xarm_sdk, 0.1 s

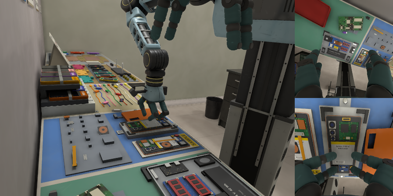R 209 -272 36, -2 1 -100, -29 -96 0, 27, tips 19 -21 109, 19 22 110, -19 22 110, -19 -23 110. L 449 22 350, 0 0 -100, 0 -100 0, 112, tips 19 66 131, 19 -66 131, -19 -66 131, -19 66 131. Base. Camera 726 201 356, -68 -66 -32, -71 70 7
right.set_servo_cartesian([208.8, -271.9, 36.0, 180.0, 1.1, -16.9])
right.set_gripper_position(209)
right.move_thumb(18.6, -21.4, 109.4)
right.move_index(18.6, 22.3, 109.6)
right.move_middle(-18.6, 22.3, 109.6)
right.move_ring(-18.6, -22.7, 109.8)
left.set_servo_cartesian([448.6, 22.2, 350.0, -179.9, 0.0, 0.0])
left.set_gripper_position(850)
left.move_thumb(18.6, 66.1, 131.0)
left.move_index(18.6, -66.1, 131.0)
left.move_middle(-18.6, -66.1, 131.0)
left.move_ring(-18.6, 66.2, 131.0)
base.move(0.0, 0.0, 0.0)

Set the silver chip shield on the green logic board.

right.set_servo_cartesian([230.9, -295.6, 43.9, 180.1, 2.9, -8.2])
right.set_gripper_position(143)
right.move_thumb(18.6, -18.3, 108.9)
right.move_index(18.6, 18.2, 108.8)
right.move_middle(-18.6, 18.2, 108.9)
right.move_ring(-18.6, -18.6, 108.8)
left.set_servo_cartesian([448.7, 22.0, 350.1, -179.9, 0.0, 0.0])
base.move(-0.3, -0.1, 0.0)
